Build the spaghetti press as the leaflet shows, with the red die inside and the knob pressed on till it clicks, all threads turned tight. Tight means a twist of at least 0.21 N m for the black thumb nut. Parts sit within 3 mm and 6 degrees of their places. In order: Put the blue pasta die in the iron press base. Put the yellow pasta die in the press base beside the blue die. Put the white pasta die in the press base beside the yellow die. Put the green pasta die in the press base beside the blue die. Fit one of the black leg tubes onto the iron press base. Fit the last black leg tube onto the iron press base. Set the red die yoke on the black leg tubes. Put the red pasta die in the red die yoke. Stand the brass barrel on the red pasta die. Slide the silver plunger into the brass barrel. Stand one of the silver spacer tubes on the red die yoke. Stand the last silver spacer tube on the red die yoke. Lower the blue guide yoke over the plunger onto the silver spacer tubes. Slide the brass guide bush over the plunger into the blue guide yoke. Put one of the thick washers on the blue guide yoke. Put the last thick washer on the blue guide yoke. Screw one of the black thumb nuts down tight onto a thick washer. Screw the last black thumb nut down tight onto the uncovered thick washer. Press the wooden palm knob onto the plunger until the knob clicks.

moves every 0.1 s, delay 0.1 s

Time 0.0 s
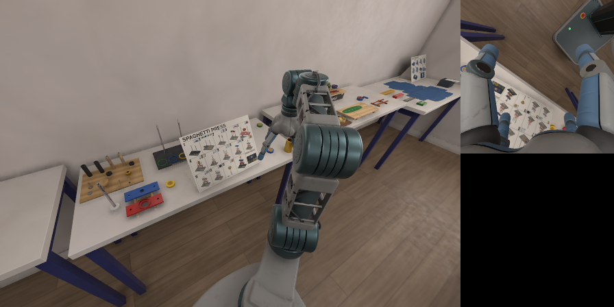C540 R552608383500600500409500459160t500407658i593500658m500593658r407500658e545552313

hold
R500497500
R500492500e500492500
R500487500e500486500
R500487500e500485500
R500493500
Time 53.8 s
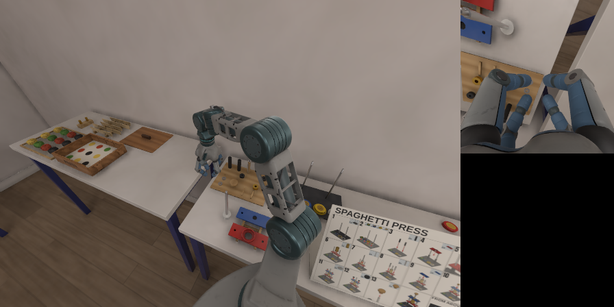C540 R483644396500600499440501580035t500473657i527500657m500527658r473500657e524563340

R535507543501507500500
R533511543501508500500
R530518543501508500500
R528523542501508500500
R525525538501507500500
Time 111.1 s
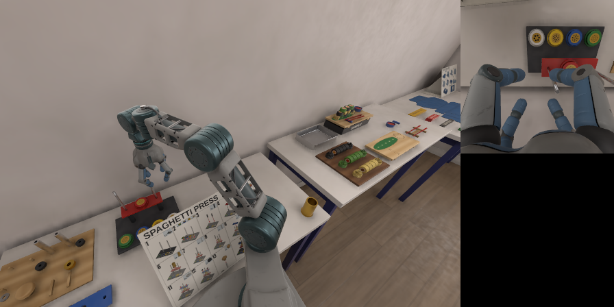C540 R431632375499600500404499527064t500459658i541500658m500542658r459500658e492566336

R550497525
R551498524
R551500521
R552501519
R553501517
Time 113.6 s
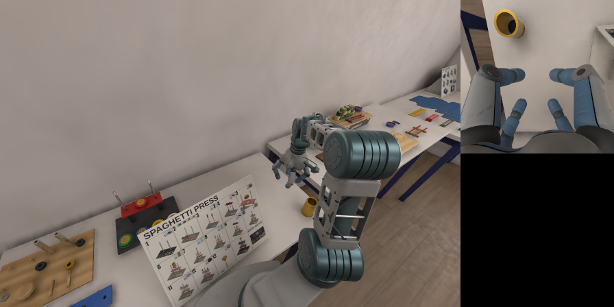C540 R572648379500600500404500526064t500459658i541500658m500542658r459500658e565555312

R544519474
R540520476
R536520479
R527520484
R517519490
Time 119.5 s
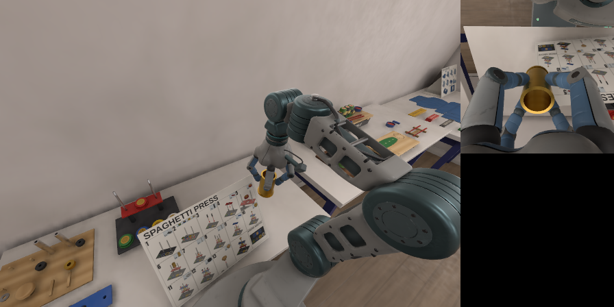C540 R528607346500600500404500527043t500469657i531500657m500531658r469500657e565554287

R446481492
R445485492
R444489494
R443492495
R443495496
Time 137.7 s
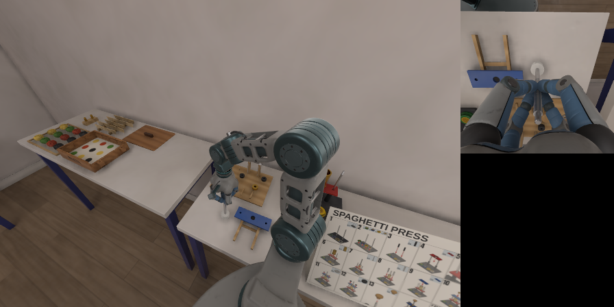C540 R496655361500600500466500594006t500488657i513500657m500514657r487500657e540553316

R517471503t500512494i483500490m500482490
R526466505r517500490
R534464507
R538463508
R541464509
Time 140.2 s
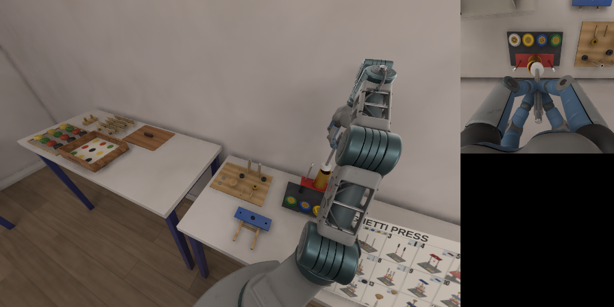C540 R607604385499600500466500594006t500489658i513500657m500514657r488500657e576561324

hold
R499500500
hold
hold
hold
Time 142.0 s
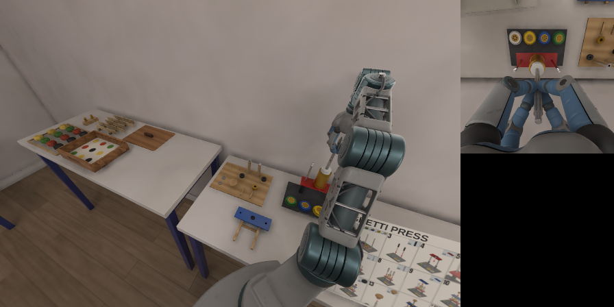C540 R608608386500600500466500594006t500489658i513500657m500514657r488500657e577561323

hold
Ri482500489m501481489
hold
R500501500
R500510499
R500521499
R501530499
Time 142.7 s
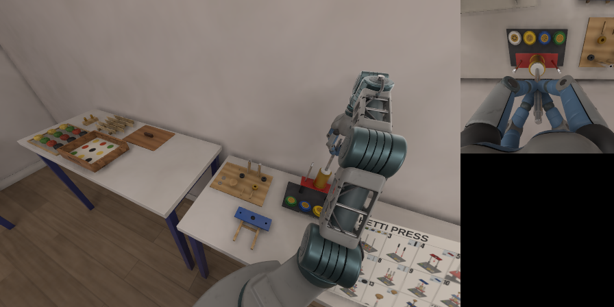C540 R609613385500600500466500594006t500489658i513500657m500514657r487500657e577560322

R500534500
R500531500
R500523499t500509496i486500493m501486493r513500493
R500513499t500503499i495500498m500495498r504500498
R500505500t500499500i501500500m500501500r499500500
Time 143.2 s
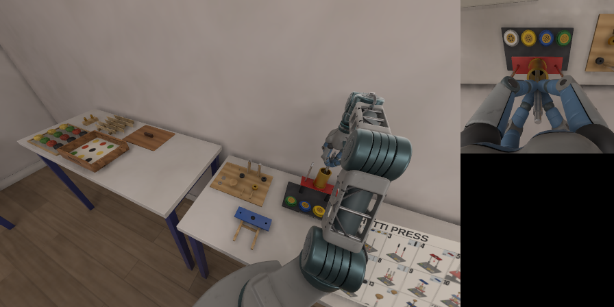C540 R609627385500600500466500594007t500488658i513500658m500514658r487500657e577560320

Rt500497500i503500500m500503500r497500500
Rt500495499i505500499m500505499r495500499
Rt500487499i512500499m500512499r488500499
Rt500490500i509500500m500508500r491500500
hold
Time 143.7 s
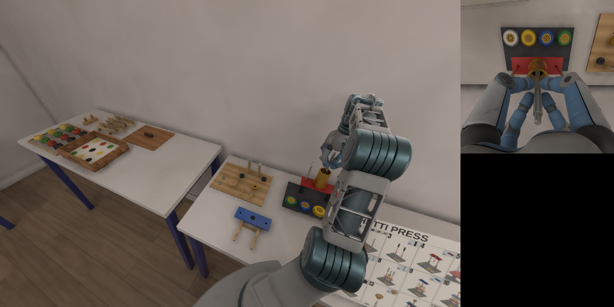C540 R609627385500600500466500594028t500476657i523500657m500524657r477500657e577560320

Rt500499500
R500493500
R500481500
R500468500
R500458500
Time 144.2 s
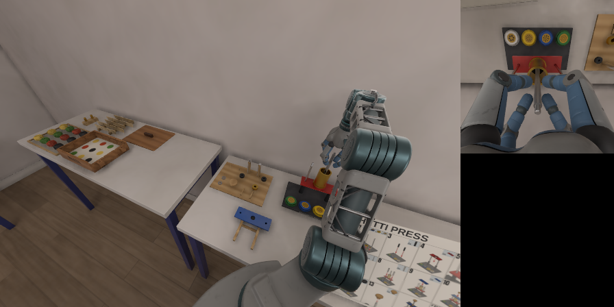C540 R609620385500600500466500594030t500475657i525500657m500525657r476500657e577560321

R494455503t500499500i501500500m500501500r499500500
R484458508
R471471515
R460487521
R455502524
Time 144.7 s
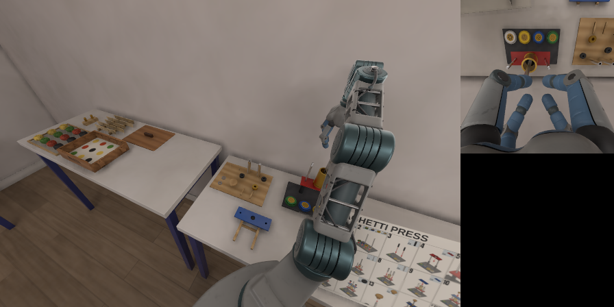C540 R598603391500600500466500594032t500475657i525500657m500525657r475500657e572560328

R455512525
R457520524
R458525523
R460528522e487504511
R462530521e488506512
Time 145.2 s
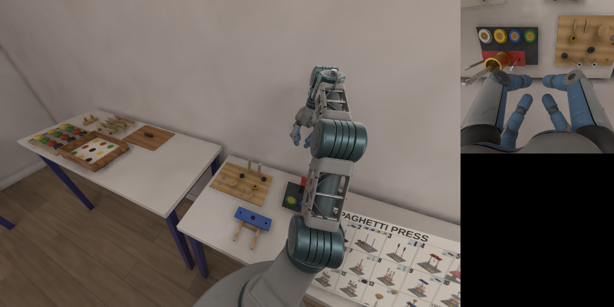C540 R576613404500600500466500594032t500475657i526500657m500526657r475500657e563561334

R465532520e487506513
R465534520
R466537519
R469539517
R471540516
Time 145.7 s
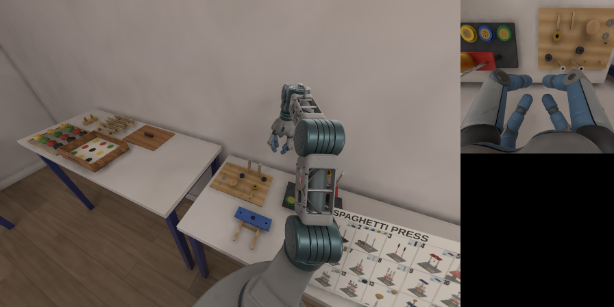C540 R557632414500600499466501594032t500475657i526500657m500526657r475500657e555565342

R472541515
R474541514
R478538512
R482533509
R487527507
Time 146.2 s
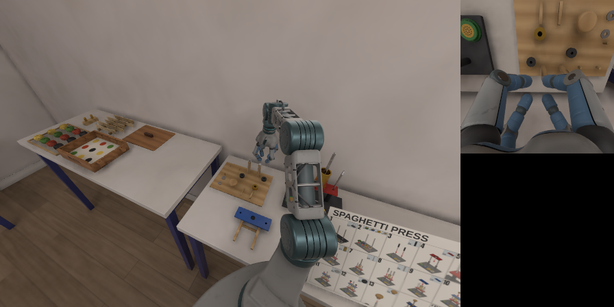C540 R545653421500600500466500594032t500475657i526500657m500526657r475500657e549571351

R492518504
hold
hold
hold
R500500500
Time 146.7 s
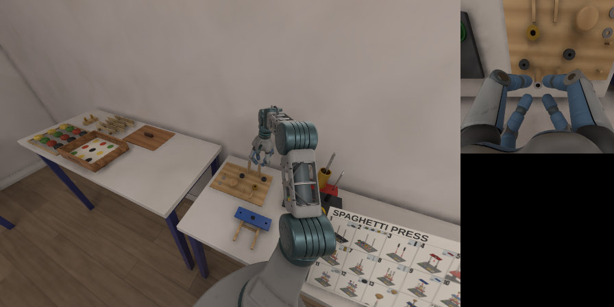C540 R543657422500600500466500594032t500475657i526500657m500526657r475500657e548572353

R500501500
R500507501
R500514502
R499519502
R499520501t500505500i495500500m500495500r504500500e502509504
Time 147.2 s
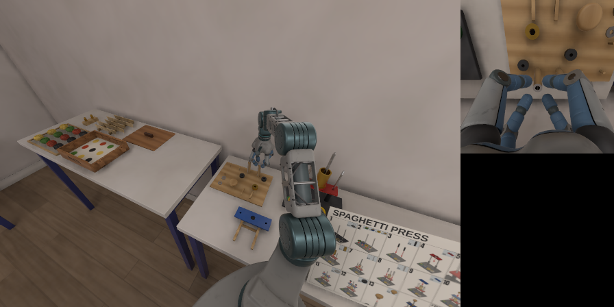C540 R543662422500600500466500594032t500475657i526500657m500526657r475500657e548574354

R500517500
R501513500t500505500m500495500r504500500
R500508499t500505500i495500500m500495500r504500500
Rt500505500i495500500m500495500r504500500
Rt500505500i495500500m500495500r504500500
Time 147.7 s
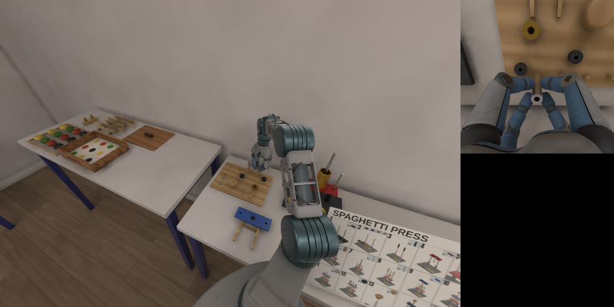C540 R543669422500600500466500594017t500482658i518500657m500518658r481500657e549577355

Rt500503500i495500500m500495500r504500500
Rt500500499i499500500m500500499r504500501
Rt500504498i496500498m500495497r503500498
Rt500509496i489500494m500488494r509500495
Rt500512494i483500491m500482491r515500491
Ri484500492
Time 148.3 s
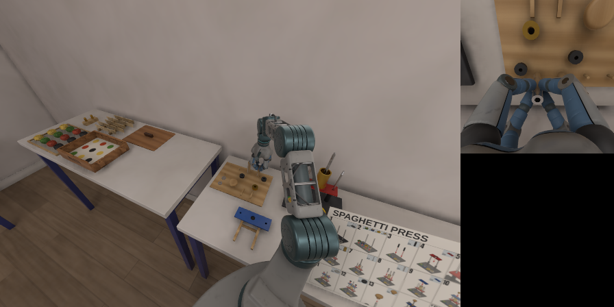C540 R543669422500600500466500594013t500485657i516500657m500517658r484500657e549577355

R500493500t500510495i485500492
R500483500
R504473497
R512466490
R520462483
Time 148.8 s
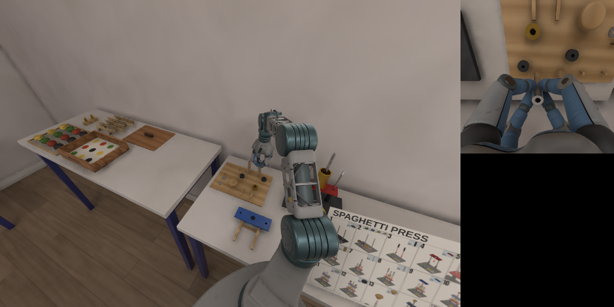C540 R545659420500600500466500594012t500485657i515500657m500517658r484500657e550572351

R525459478t500511495i484500491m500481490r516500491
R528460474i483500491
R530462470
R531464468t500511494i483500490
R531466466
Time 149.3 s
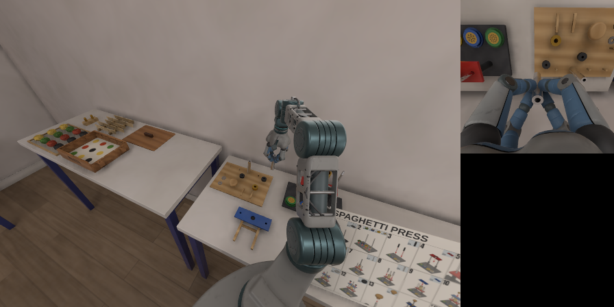C540 R560638406500600501466499594012t500485657i515500657m500517657r484500657e558562335

R530468465
R530470464e515490465
R531471463
R532471463
R533472464
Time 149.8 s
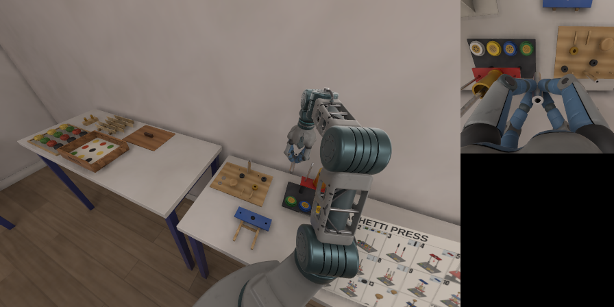C540 R576622387500600501466499594012t500485657i515500657m500517657r484500657e565555315

R536474467
R542476472
R546478478
R550482488
R553487499
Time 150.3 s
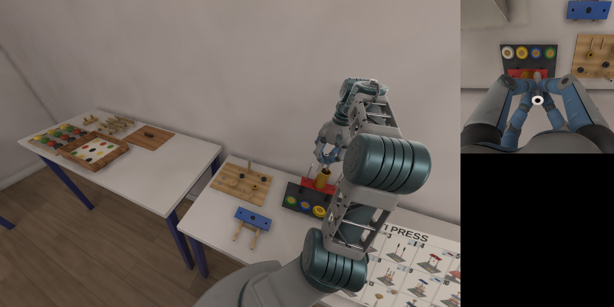C540 R598610374500600500466500594012t500485657i515500657m500517657r484500657e571555308

R552492507
R549497511
R540504510e525517521
R527512507
R514512504i483501491r517501491
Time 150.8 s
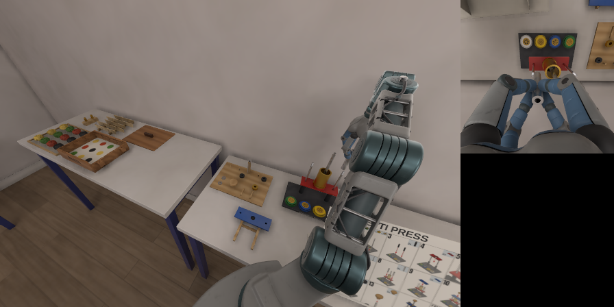C540 R621610377499600500466500594012t500485657i515500657m500517657r484500657e582562319

R505506502
hold
R500500500
hold
hold
R500501502
